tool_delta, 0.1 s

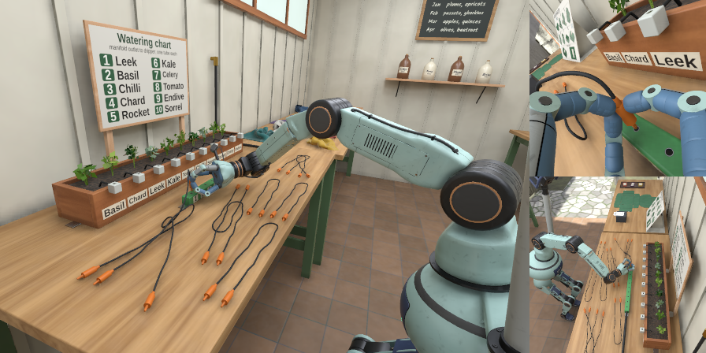R -219 349 847, -83 12 -54, -18 86 48, 7, tips 0 -11 130, 13 7 132, -9 0 131. Base. Camera 418, 2 35 94, 100 -6 0

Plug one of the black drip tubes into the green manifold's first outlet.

R497503503500500500493t500502499i490493493m508502496
